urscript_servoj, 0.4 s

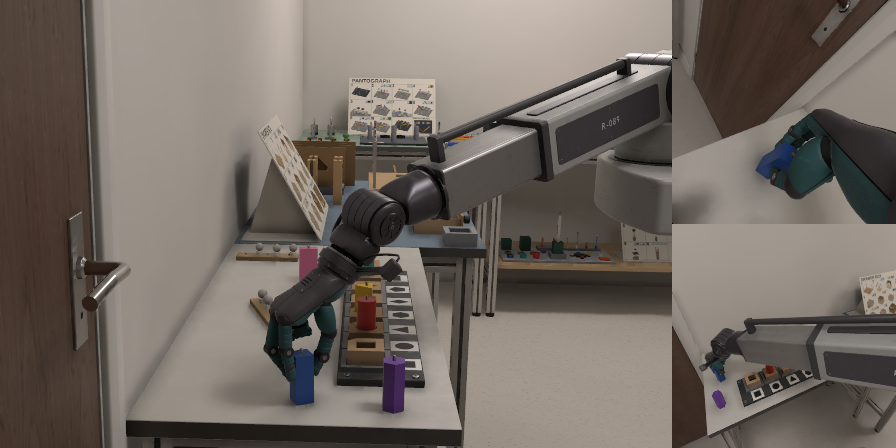R joints -37 76 177 -11 -39 17, 649 451 49, 1 0 -100, 90 45 1, 21, tips 15 29 122, 24 65 123, 6 64 123, -8 30 73, -17 31 64. Torso joints 693. Base. Camera 569 1588 504, 3 -98 -22, -100 -3 2
servoj([-0.6539, 1.3196, 0.177, -0.1899, -0.6864, 0.2990])
rq_move(198)
set_thumb([0.015, 0.029, 0.122])
set_index([0.024, 0.065, 0.123])
set_middle([0.006, 0.064, 0.123])
set_ring([-0.008, 0.030, 0.073])
set_little([-0.017, 0.031, 0.064])
set_torso([0.693])
set_base([0.000, 0.000, 0.0000])

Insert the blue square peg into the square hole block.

servoj([-0.6576, 1.3822, 0.137, -0.2678, -0.7715, 0.4337])
rq_move(239)
set_thumb([0.017, 0.046, 0.116])
set_index([0.023, 0.057, 0.121])
set_middle([0.005, 0.054, 0.119])
set_ring([-0.008, 0.028, 0.067])
set_little([-0.016, 0.030, 0.060])
